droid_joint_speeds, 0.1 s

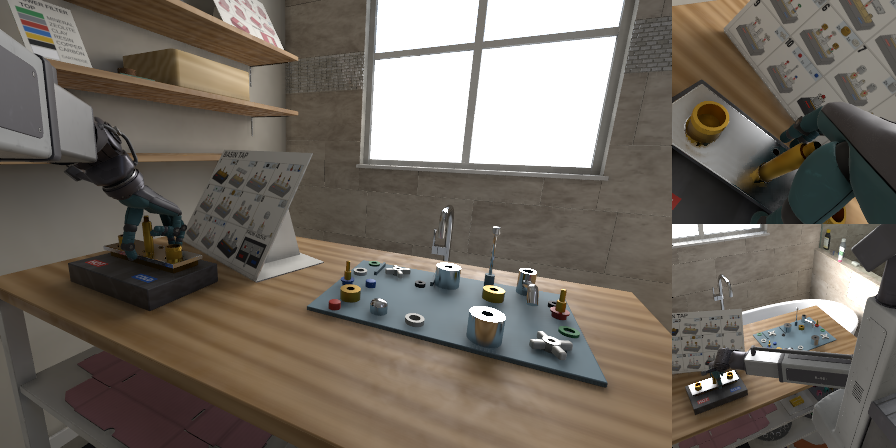R joints -52 83 115 -28 -60 55, 513 495 68, -4 0 -100, 99 10 -4, 77, tips 15 1 122, 24 94 122, 6 94 123, -9 31 78, -18 32 69. Torso joints 705. Base. Camera 172 -153 273, 83 52 -22, 54 -84 3

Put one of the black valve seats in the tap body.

[0.01, 0.22, -0.010, 0.06, -0.19, -0.12, 0.17, 0.000, 0.000, 0.000, 0.000, 0.000, 0.000, 0.000, 0.000, 0.000, 0.000, 0.000, 0.000, 0.000, 0.000, 0.000, 0.000, 0.000, 0.000, 0.00]
